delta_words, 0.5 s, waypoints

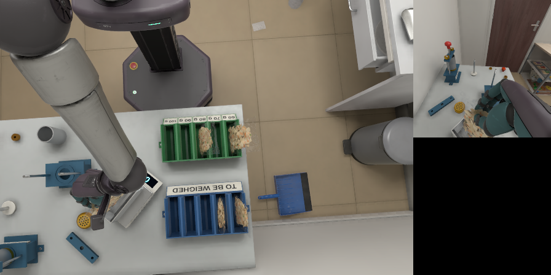R -304 755 -98, -13 87 -48, -96 0 26, 2, tips 15 36 124, 21 53 125, 4 53 125, -12 50 122, -28 50 110. Base. Camera 1037, 0 99 10, 100 0 0

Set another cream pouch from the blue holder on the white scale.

R left 5 down 35 near 5 cw 1 close 2t500504499i500497499m500500500r499500500l500500500 B500500500
